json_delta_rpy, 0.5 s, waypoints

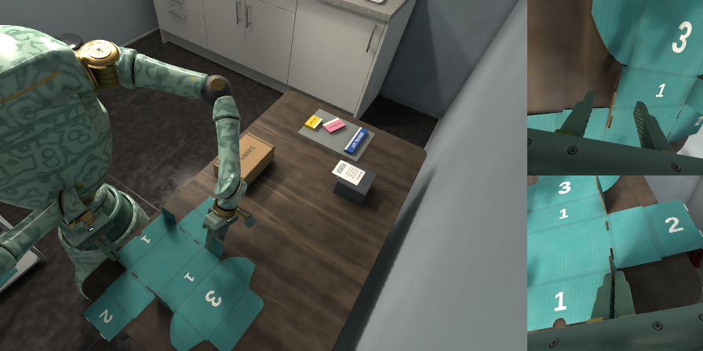R 364 -11 52, 71 11 -69, 17 -99 1, 2. L 522 242 50, 8 -41 -91, 14 -90 41, 52. Base. Camera 919 33 945, -43 44 -79, 68 73 4

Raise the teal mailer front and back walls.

{"right": {"position": {"x": 0.4, "y": 0.0, "z": -0.4}, "rotation": {"roll": -0.1, "pitch": 0.1, "yaw": 0.0}, "grip": 0.00}, "left": {"position": {"x": 4.2, "y": -33.3, "z": 9.2}, "rotation": {"roll": 0.7, "pitch": 0.1, "yaw": 0.0}, "grip": 0.28}, "base": {"forward": 0.1, "left": 0.0, "turn_left": 0.0}}
